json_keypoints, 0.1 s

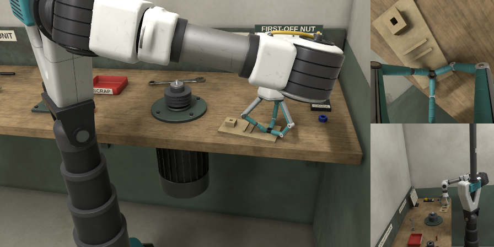R 523 -189 -13, -1 0 -100, 87 -50 -1, 15, tips 0 -14 166, 12 7 166, -12 7 166. Base. Camera -168 -813 598, 46 73 -51, 83 -56 -6
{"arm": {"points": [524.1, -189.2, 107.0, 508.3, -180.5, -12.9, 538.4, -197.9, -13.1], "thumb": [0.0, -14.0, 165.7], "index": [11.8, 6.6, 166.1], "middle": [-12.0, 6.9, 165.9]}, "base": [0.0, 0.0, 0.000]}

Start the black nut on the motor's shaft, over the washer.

{"arm": {"points": [522.5, -188.8, 112.7, 513.9, -183.3, -7.3, 531.3, -193.2, -7.3], "thumb": [0.0, -9.8, 163.7], "index": [6.0, 3.3, 163.4], "middle": [-6.2, 3.7, 163.2]}, "base": [0.0, 0.1, 0.000]}
